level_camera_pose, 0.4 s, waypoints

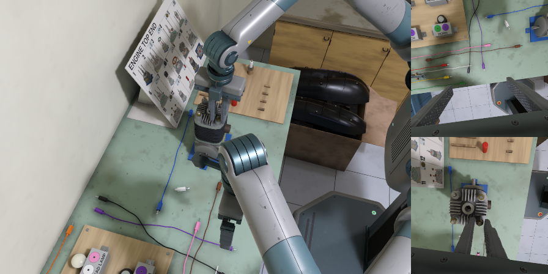R 40 882 696, 0 100 0, 94 0 -35, 22. L 67 824 357, 0 100 0, 28 0 96, 128. Base. Camera 1924, 0 82 58, 100 0 0
R510721424500600500594500465022 L517706339500600500528500596128 B500500500

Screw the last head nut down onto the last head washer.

R510716426500600500594500465020
